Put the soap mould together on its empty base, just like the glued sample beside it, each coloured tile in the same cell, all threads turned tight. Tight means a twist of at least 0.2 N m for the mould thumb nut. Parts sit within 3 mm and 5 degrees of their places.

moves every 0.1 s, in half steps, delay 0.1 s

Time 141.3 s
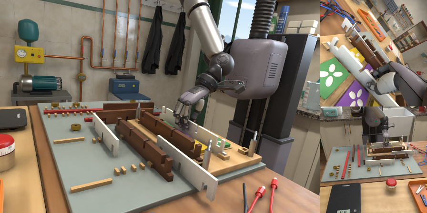C514 R524547397497600500415498448007t512533604i519547605m504558605r489549602e521450457

R499502501
R499506501499500499500
R499510501497500497500
hold
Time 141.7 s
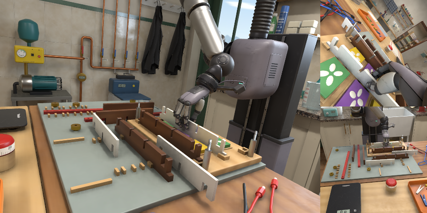C514 R524547397497600500415498447007t512533604i519547605m504558605r489548602e521450457

hold
Rt498500501i498498500r500498500
Ri498497500r501497500
Rt498501501i498495499r501496500
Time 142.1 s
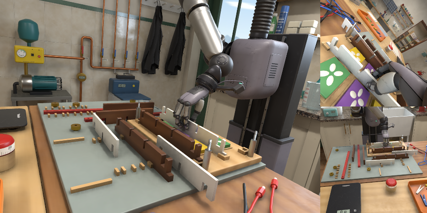C514 R524547397498600499415498448007t512533604i518547606m504558605r489548602e520450457

Rt499503499i499494498r501496500
Rt500507498
Rt501510496i501496498r500499499
hold
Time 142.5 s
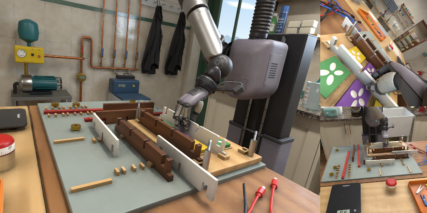C514 R524548397499600499415498447009t510530606i516545605m504558605r490545603e520451457

hold
Rt501504499i501500500r499502499
Rt501505499
Rt501507498i501499500
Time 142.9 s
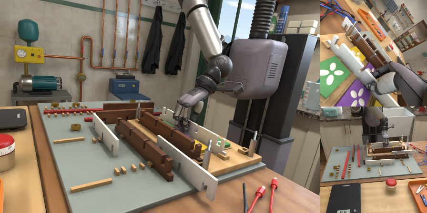C514 R524548397499600499415498447008t510532605i518546605m504558605r490547602e520451457

Rt501508497i500497499
Rt502509497i499495498r500498500
Ri498492497r501495500
hold
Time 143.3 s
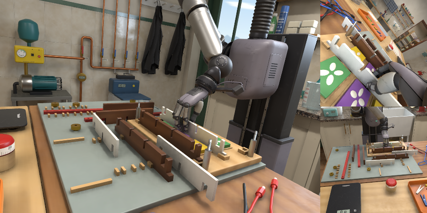C514 R524548397499600499415498447007t511533604i518548606m504558605r489549602e520451457

R500498500
R500488500
R500478500t500501500i501498500r500499499
R503470500i501497499r500499498
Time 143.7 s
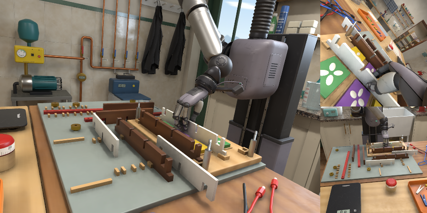C514 R524548397499600499415499447007t511533604i517547606m504558605r489548603e520450457

R503470500t501503499i501496499r500499497
R503478500t501505499i500494498
Rt502507498i500494498
Rt502509497i499494497r501499501
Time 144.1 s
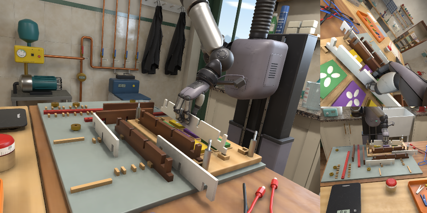C514 R524543397499600499415498447008t511531605i519546606m504558605r489547601e520448460

hold
hold
Rt500502500i499500500r499499501
Rt500503499i498499500r499498501
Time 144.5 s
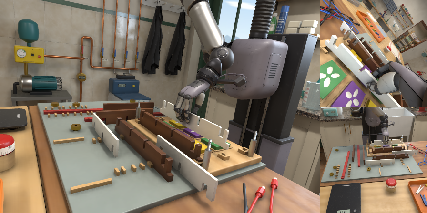C514 R524542397499600499415498448007t512532605i518546605m504558605r490548602e521448460

Rt500504499i498498500r499498500
Rt501506498i498495499r499498499
Rt501507498i500493499r500499499
Rt501508498i501491498r501500499
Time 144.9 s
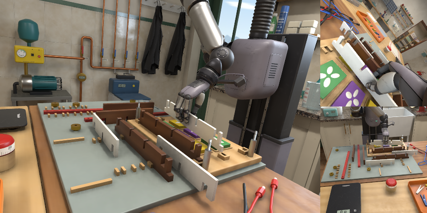C514 R524543397499600499415498447008t511532605i516548606m504558605r489546602e520448460

R500500500
R500504503499494501500
R501508504499488501500
R500512506499486501500
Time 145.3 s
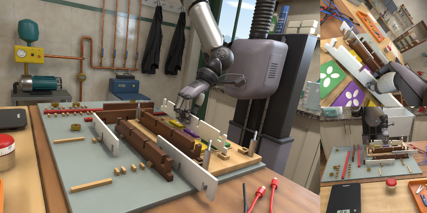C514 R524543397498600499415498447008t511532605i518546606m504558605r490548602e520448460

R501512507499486501500
R501512504499490501500
R501510501
hold
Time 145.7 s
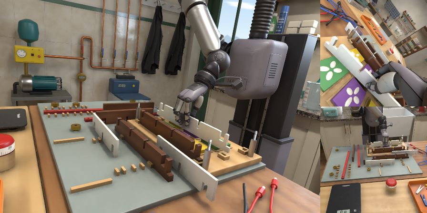C514 R524545398498600498420497440008t511532605i518546606m504558605r490548602e519448461

R500504500
R499504499t500502499r500499500
R497504497t500504498
R497504494t501506497
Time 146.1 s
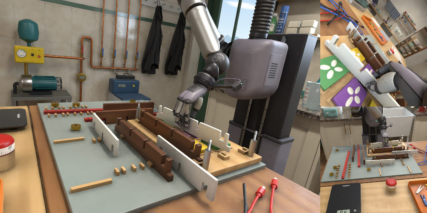C514 R524546398498600498421497439008t511531605i518545606m504558605r490548602e519449461

Rt501509496
R502506496t502512496
R504508496t502514496
hold
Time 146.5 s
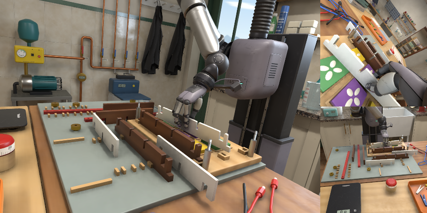C514 R523546398498600498421497439008t511531604i518545606m504558605r490547602e519449460

R504508499
R506508500
R504508502
Rt500500501
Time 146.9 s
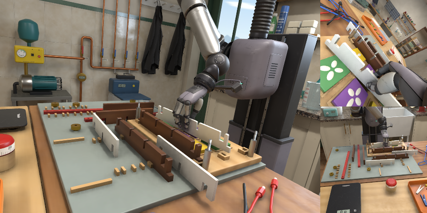C514 R524547398497600497421496439006t511533604i518546607m504558605r489549603e519450460

R500510500r500497499
R499512499499500499500t501500501r500496498
R500514500497500497500t502504499
Rt502509497r501500500
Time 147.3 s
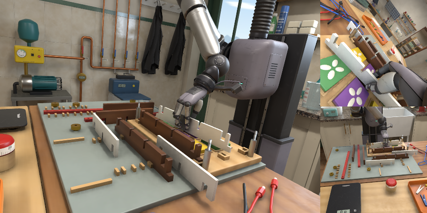C514 R524548398498600497421496439009t510529606i518544606m504558605r489546602e518450459

R501506501t503512495r501502501
hold
hold
Rt501504500r499500500
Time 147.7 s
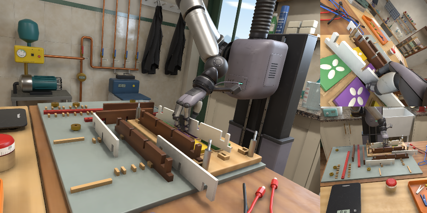C514 R524549398499600496421497439008t512531604i518545606m504558605r490548602e518451459

Rt501505500r498499500
Rt501507500r498498500
Rt502510498r500499500
Rt502512496
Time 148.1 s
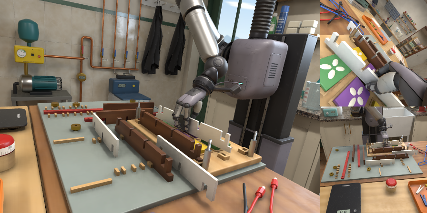C514 R524549398499600496421497439008t511530606i518545606m504558605r488547602e518451459

Rt503514494r502500499
hold
hold
hold
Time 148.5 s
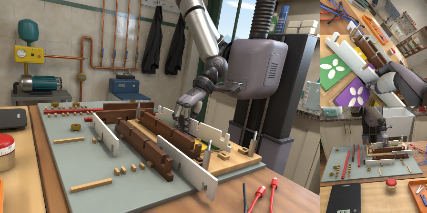C514 R524549398499600496421497439007t512533605i518546606m504558605r490549602e518451459

R501492499
R501480499
R501470499
R503468500
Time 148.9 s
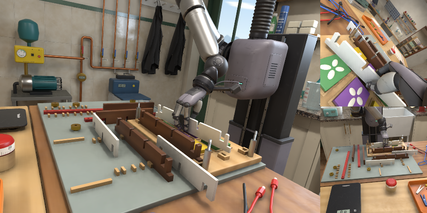C514 R524548398499600496420497439007t512533604i518547607m504558605r490549602e518450460

hold
R501490501
hold
hold
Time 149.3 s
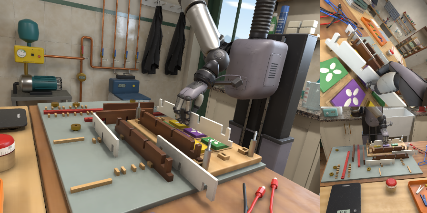C514 R524544398499600496421497439007t512533604i518547607m504558605r490549602e519448462

hold
R501498499
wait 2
R503504500499504501500
R501508501497508503500
R503514503496512504500
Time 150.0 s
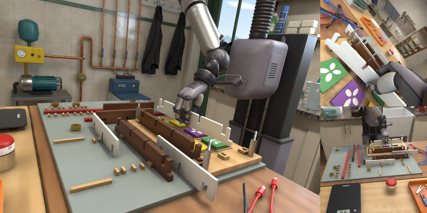C514 R524544398499600496420496440007t512533604i518547607m504558605r490549602e519448462

R503516503494514505500
R504516502494512505500
R504514502494510505500
R501512501496508504500
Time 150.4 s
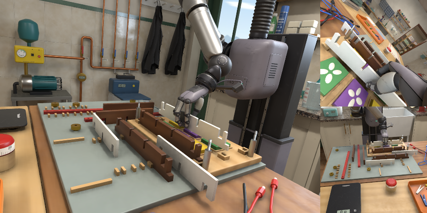C514 R524547398495600493416492446007t512533604i518547607m504558605r490549602e520449458

R501510501
R500508500
hold
R499502499
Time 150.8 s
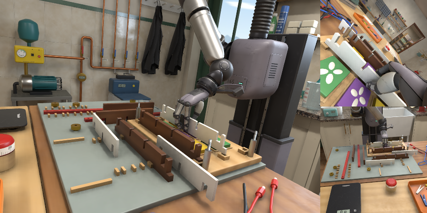C514 R524549398494599491414490449007t512533604i518547607m504558605r490549602e520451456

R497502497
R497502497
R499502496
R502502496
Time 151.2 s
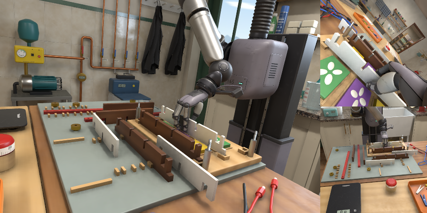C514 R523549398494599491414490449007t512533604i518547607m504558605r490549602e520451456

R504504496
R506504497
R506502500
R507504502t499500500r499496500
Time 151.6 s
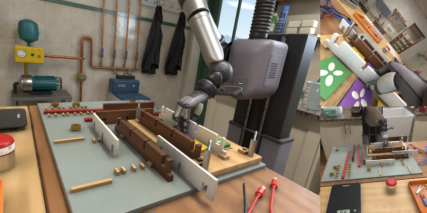C514 R524550397493599491414490449007t512533604i518547607m504558605r490549602e520452455

Rr499495500
R503506503r499493499
R501506501t500503500
R500510503t500504500r501494497
